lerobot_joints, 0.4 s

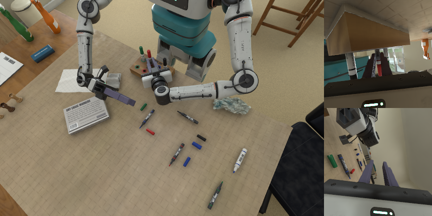R joints 81 9 -124 45 41 71 166, 552 110 1009, -11 99 11, 40 -6 91, 32. L joints 56 41 -77 95 140 -73 87, 303 6 941, -58 -77 -27, 80 -60 0, 16. Torso joints 368. Camera 698 436 1598, -31 -31 -90, -61 79 -7
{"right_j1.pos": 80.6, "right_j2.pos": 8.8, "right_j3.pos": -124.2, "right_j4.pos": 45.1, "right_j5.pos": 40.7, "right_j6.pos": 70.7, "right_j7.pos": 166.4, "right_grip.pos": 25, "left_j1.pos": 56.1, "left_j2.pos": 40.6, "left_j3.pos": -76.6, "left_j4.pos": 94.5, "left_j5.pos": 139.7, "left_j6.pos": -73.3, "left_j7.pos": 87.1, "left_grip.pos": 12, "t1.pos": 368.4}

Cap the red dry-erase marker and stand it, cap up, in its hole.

{"right_j1.pos": 80.6, "right_j2.pos": 8.8, "right_j3.pos": -124.2, "right_j4.pos": 45.1, "right_j5.pos": 40.7, "right_j6.pos": 70.7, "right_j7.pos": 166.4, "right_grip.pos": 25, "left_j1.pos": 55.8, "left_j2.pos": 40.5, "left_j3.pos": -76.4, "left_j4.pos": 94.3, "left_j5.pos": 139.9, "left_j6.pos": -73.4, "left_j7.pos": 86.6, "left_grip.pos": 25, "t1.pos": 368.4}
